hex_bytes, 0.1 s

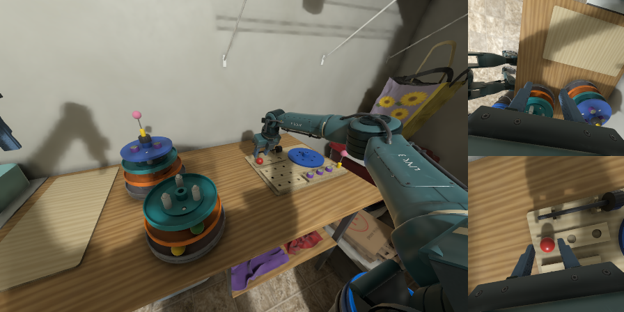R 127 391 635, -14 94 32, 93 1 37, 46. L -394 132 219, 1 100 0, -37 0 93, 54. Base. Camera 463, 0 54 84, 100 0 0

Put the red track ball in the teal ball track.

7EB7FF82980080080095B800800800800800800828800800800
